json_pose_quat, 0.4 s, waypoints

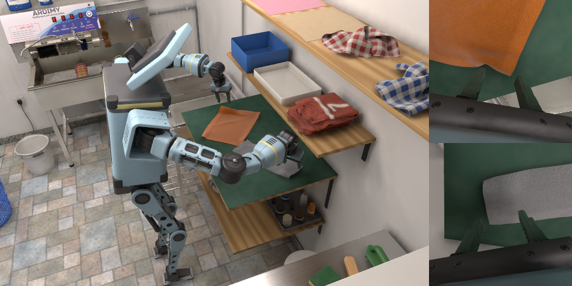R 629 -284 940, 29 20 -94, -62 78 -3, 63. L 492 316 964, 15 -1 -99, -77 63 -12, 54. Base. Camera -31 -1358 2092, 20 75 -64, 95 -30 -5
{"right": {"position": [0.629, -0.284, 0.940], "rotation": [0.170, -0.328, 0.928, 0.046], "gripper": 0.063}, "left": {"position": [0.492, 0.316, 0.964], "rotation": [0.066, -0.428, 0.901, -0.037], "gripper": 0.054}, "base": [0.000, 0.000, 0.000]}

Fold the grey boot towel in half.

{"right": {"position": [0.629, -0.285, 0.939], "rotation": [0.163, -0.300, 0.939, 0.051]}, "left": {"position": [0.493, 0.333, 0.962], "rotation": [0.065, -0.404, 0.912, -0.031]}}
